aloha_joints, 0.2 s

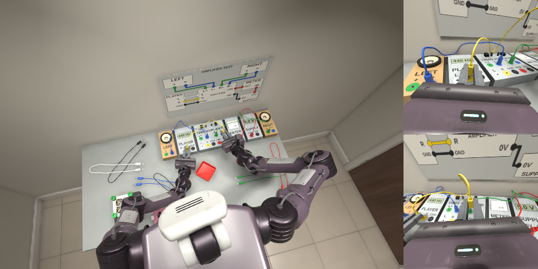R joints 63 58 -121 99 39 -26 -103, 573 -237 966, 91 20 -37, 22 -98 0, 11. L joints 35 7 -112 49 62 -25 -115, 562 -27 878, 96 -27 -11, -27 -96 0, 11. Torso joints 872. Base. Camera 45 6 2067, 44 -10 -89, -21 -98 0
[0.610, 0.114, -1.952, 0.859, 1.079, -0.438, -2.001, 0.10, 1.091, 1.020, -2.110, 1.719, 0.676, -0.461, -1.805, 0.10, 0.872, 0.000, 0.000, 0.000]

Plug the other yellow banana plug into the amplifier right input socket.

[0.607, 0.110, -1.950, 0.846, 1.073, -0.437, -1.997, 0.00, 1.091, 1.018, -2.110, 1.717, 0.675, -0.460, -1.804, 0.00, 0.872, 0.000, 0.000, 0.000]
